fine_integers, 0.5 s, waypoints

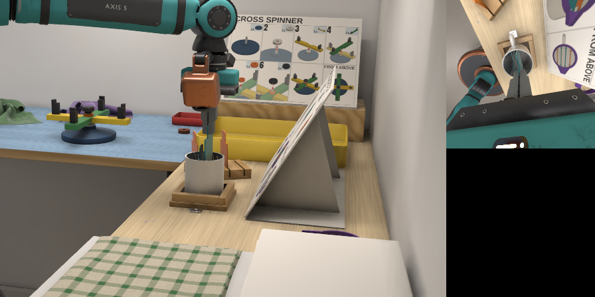R 522 127 158, 0 0 -100, 96 -28 0, 1. Camera 443 -1107 422, 9 97 -24, 100 -8 3
52150,12728,15799,25122,18852,-60,111

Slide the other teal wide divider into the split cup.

52133,12680,11281,25130,18858,-79,1111
